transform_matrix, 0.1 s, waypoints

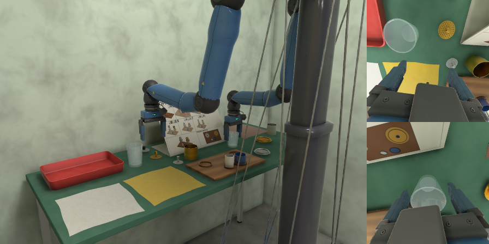R 429 -210 56, 0 0 -100, -1 -100 0, 88. L 477 278 147, 0 0 -100, -13 -99 0, 94. Base. Camera -635 949 552, 77 -59 -26, -61 -79 -1
right matrix: 1.000 -0.012 -0.002 0.429 -0.012 -1.000 0.000 -0.210 -0.002 0.000 -1.000 0.056; gripper: 0.088
left matrix: 0.992 -0.129 -0.001 0.477 -0.129 -0.992 -0.003 0.278 -0.001 0.003 -1.000 0.147; gripper: 0.094
base: 0.000 0.000 0.000

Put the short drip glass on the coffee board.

right matrix: 1.000 -0.012 -0.002 0.429 -0.012 -1.000 -0.001 -0.210 -0.002 0.001 -1.000 0.056
left matrix: 0.999 0.044 0.005 0.525 0.044 -0.999 -0.001 0.332 0.005 0.001 -1.000 0.148
